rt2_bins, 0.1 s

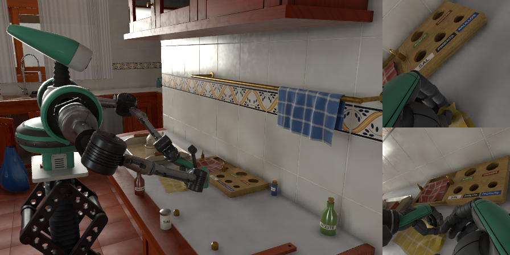R 417 -271 122, -20 91 -37, 98 18 -8, 31, tips 15 24 125, 21 70 125, 4 70 125, -12 70 122, -28 73 109. L 481 -134 15, -1 -1 -100, -99 15 0, 0, tips 14 -49 120, 16 -59 125, 3 -54 123, -13 -53 122, -28 -55 109. Base. Camera -90 -1316 591, 43 87 -23, 89 -45 -1

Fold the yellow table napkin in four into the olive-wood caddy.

0 128 128 128 128 128 128 171 128 128 128 128 128 128 128 128 128 128 128 128 128 128 128 128 128 128 128 128 128 255 128 127 128 128 128 128 128 128 128 128 128 128 128 128 128 128 128 128
